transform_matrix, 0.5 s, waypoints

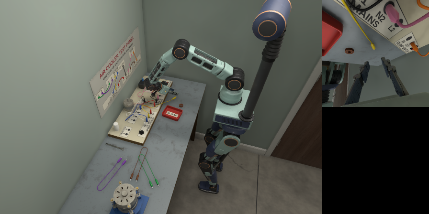R 433 -128 84, -45 -61 -66, 82 -58 -2, 44. Base. Camera 92 1110 1245, 24 -65 -72, -95 -32 -2
matrix: 0.370 0.815 -0.445 0.433 0.544 -0.579 -0.608 -0.128 -0.753 -0.017 -0.658 0.084; gripper: 0.044
base: 0.000 0.000 0.000

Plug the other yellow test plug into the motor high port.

matrix: 0.334 0.832 -0.443 0.435 0.516 -0.555 -0.652 -0.132 -0.788 -0.011 -0.615 0.056
